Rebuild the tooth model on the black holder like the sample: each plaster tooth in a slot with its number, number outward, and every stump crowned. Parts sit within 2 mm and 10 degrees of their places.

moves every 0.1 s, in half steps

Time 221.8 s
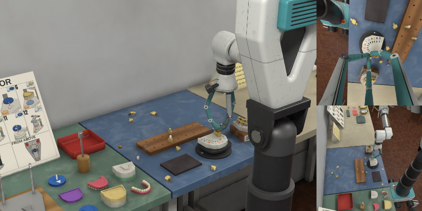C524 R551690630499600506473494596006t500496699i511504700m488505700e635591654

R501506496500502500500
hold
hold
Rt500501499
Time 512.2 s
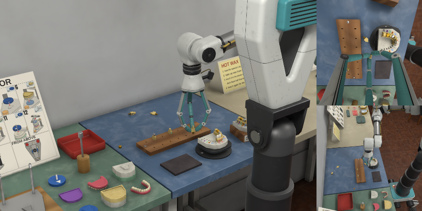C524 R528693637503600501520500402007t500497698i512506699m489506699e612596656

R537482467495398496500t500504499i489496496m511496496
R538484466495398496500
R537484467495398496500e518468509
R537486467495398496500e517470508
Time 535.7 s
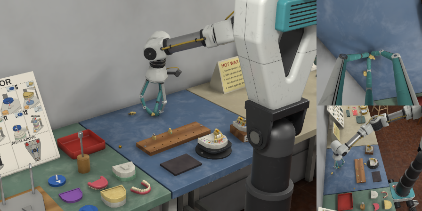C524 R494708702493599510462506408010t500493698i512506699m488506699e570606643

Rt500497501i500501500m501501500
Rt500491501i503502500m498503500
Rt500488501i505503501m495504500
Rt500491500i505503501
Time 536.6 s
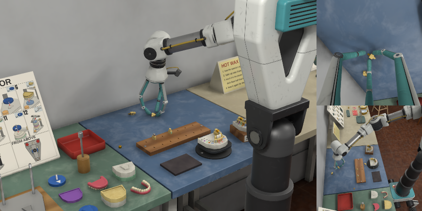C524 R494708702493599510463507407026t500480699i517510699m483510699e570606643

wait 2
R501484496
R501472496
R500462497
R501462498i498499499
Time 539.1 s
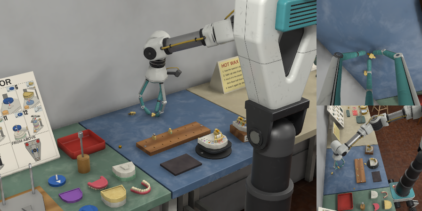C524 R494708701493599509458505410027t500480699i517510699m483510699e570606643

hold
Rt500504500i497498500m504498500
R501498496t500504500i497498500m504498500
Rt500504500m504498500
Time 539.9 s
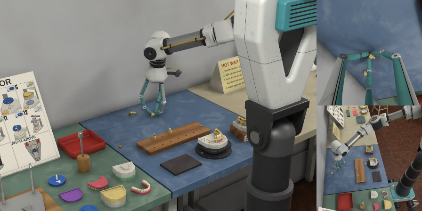C524 R494708702493599509458505410013t500491700i513508699m487507700e570606643

Rt500506500
Rt500506500m501500500
Rt500502499i496497499m505498499
hold
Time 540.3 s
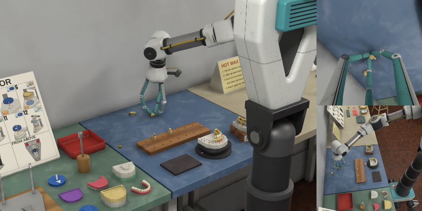C524 R494708702493599509458506410009t500496699i512507699m488507700e570606643

Rt500502499i494496499m506497499
Rt500503499i496499499
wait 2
R501498496501490498500m505497498
R500498497502478497500
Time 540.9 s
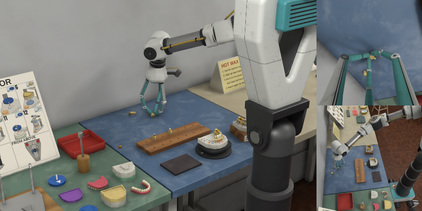C524 R494708701493599509460506409007t500496699i511506699m488506700e570606643

R498498496502464497500
R498498496504456495500
R498498496505456496500
R498500496504460498500
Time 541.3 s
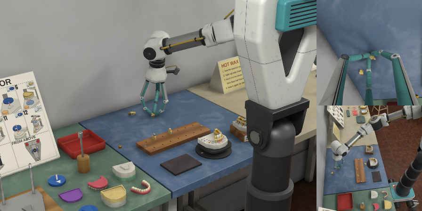C524 R494708701493599510482508402005t500497699i510506699m489505700e570605643

R500500497501472498500
R500500497501486498500t500501500m504499499
Rt500500501i500499500m501500500
Rt500499500i501500500m500501500
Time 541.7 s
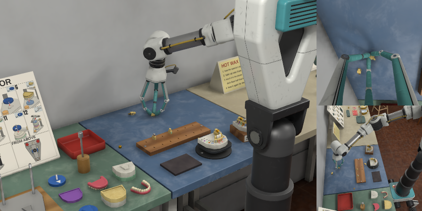C524 R493708702493599510491509401006t500497699i510506699m488504700e569605643

Rt500498500i502501500m499501500
Rt500497500m498501500
Rt500497500i503502501m498502500
Rt500492500i506504501m496503500
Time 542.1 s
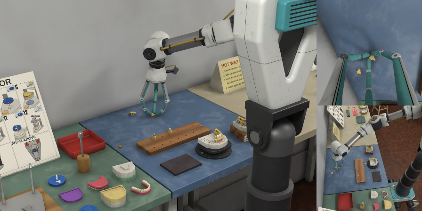C524 R493708702493599510491509401011t500493699i512506698m486506700e569605643

Rt500484500i511507501m494505500
Rt500488500i513508501m496504499
Ri512507502m500502500
Rt500500501i509506502
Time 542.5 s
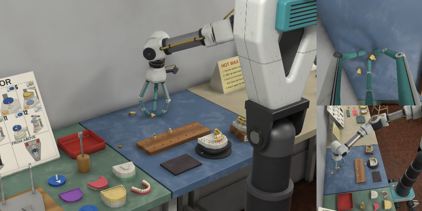C524 R493708702493599510491509401031t500480699i520512698m481510699e569605643

hold
Ri507504502
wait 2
R502492494514500498500
R502484491531500496500i505504503
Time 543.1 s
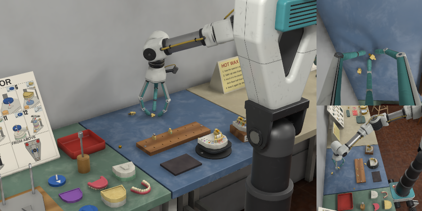C524 R493708702494599513491513401033t500480700i525514700m483510700e570605643

R501480486552502491500
R499478482568502489500i501501501
R496482479577504487500i495497499
R494486478581504488500i492495499e479530474
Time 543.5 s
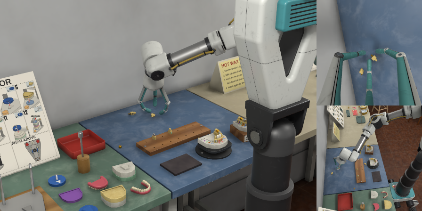C524 R494704702502588548492548413033t500480700i524515701m483510700e576607645

R493494482573502489500i492495499
R494498485560502493500i495496499
R496500492539500494500
hold
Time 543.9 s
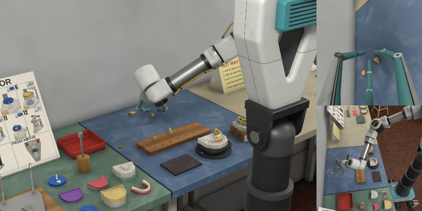C524 R494703702506569573494573432028t500480700i518510700m483510700e571612640

R500498497508500499500
hold
hold
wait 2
R496508489500510500500
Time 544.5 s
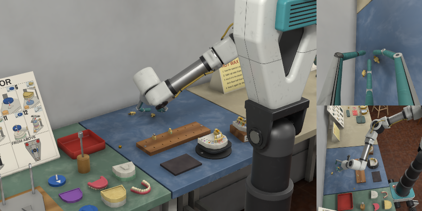C524 R494703702506567574494574433028t500480700i518510700m483510700e570613639

R492518481500520500500
R488524476500526500500
R491524478500526500500
R494518485500518500500
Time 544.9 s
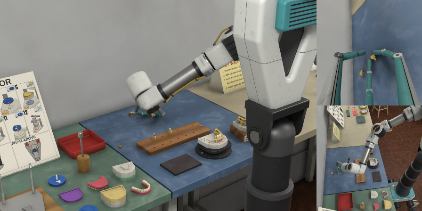C524 R493707699515567573486574434027t500480700i518510700m483510700e562616632

R497512490
Ri499501500m500501500
R502504497500502500500i499503500m500503500
hold
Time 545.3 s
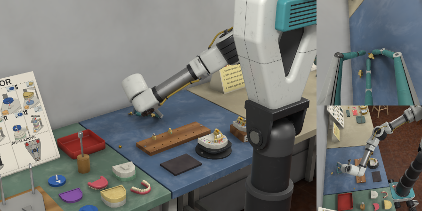C524 R492708699518567572483574435025t500480700i517507699m483507699e559618628

Ri499505501m500505501
hold
Rt500504500i497503501m502503501
Rt500506500i495500501m505501501
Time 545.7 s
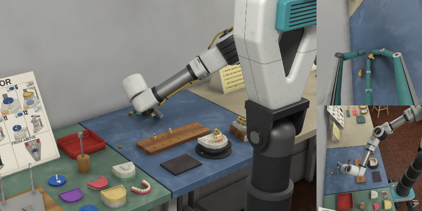C524 R492708699519567572483574435022t500483700i516507699m483507699e559618628

Rt500506499i495500500m505500500
Rt500506500i495500500m505500500
Rt500505500i495500500m505500500
Rt500505500i495500500m501502500
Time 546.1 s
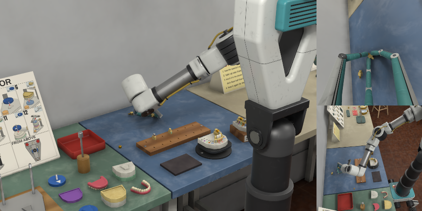C524 R493708699519567572483574435010t500491700i511504700m488504699e559618628

Rt500505500i500502500m500503500
Rt500505500
Rt500501500i497501500m502502500
Rt500503498i492498498m507499498
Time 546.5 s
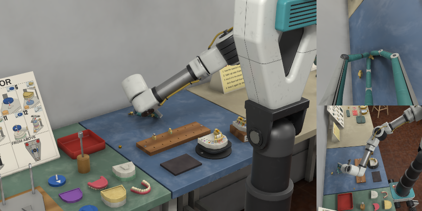C524 R493708699519567572483574435008t500495699i511504699m487505699e559618628

Rt500507496i487495495m512496496
Ri487495495
Rm512496496
Rt500504499
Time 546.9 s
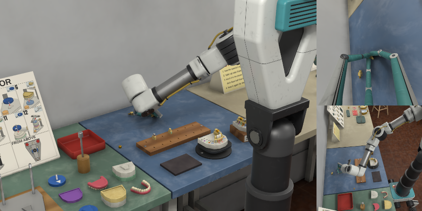C524 R493708699519567572483574435003t500498697i509502698m488503698e559618628

Ri488497496
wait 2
R500496497
R500492497
R500486497
